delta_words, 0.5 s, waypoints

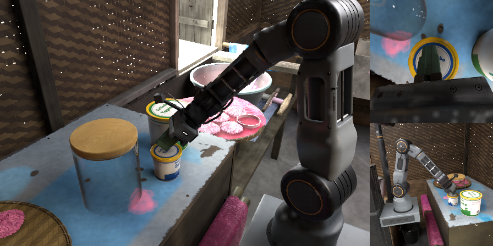R -55 472 696, -68 74 -3, -4 0 100, 0. Camera 583, 1 50 86, 100 -1 0

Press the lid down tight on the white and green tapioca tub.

R right 1 up 72 away 47 cw 11 tipright 2 open 1
